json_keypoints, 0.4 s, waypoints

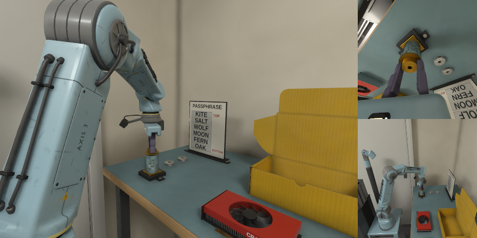R 432 214 949, 1 0 -100, 46 89 1, 29. Base. Camera 74 -295 1125, 69 71 -12, 72 -69 1
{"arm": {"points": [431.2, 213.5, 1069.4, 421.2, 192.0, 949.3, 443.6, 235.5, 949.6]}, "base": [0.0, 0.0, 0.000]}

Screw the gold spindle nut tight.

{"arm": {"points": [438.2, 202.8, 1070.4, 429.6, 202.0, 950.2, 449.2, 206.6, 950.5]}, "base": [0.0, -0.2, 0.000]}
